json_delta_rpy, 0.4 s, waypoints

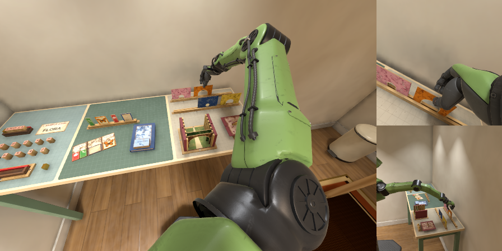R 576 -621 106, 16 10 -98, 84 -53 9, 18, tips 15 30 124, 24 63 126, 7 63 125, -10 40 66. Base. Head -43 49. Camera 107 -54 561, 48 -45 -76, -68 -73 0

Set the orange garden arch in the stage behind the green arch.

{"arm": {"position": {"x": -1.1, "y": 0.4, "z": -12.9}, "rotation": {"roll": -1.5, "pitch": 1.0, "yaw": 0.0}, "grip": 0.11, "thumb": {"thumb_x": 0.1, "thumb_y": 5.5, "thumb_z": -1.1}, "index": {"index_x": 0.0, "index_y": -4.5, "index_z": -1.2}, "middle": {"middle_x": 0.0, "middle_y": -3.3, "middle_z": -1.2}, "ring": {"ring_x": 0.0, "ring_y": 0.1, "ring_z": -0.3}}}
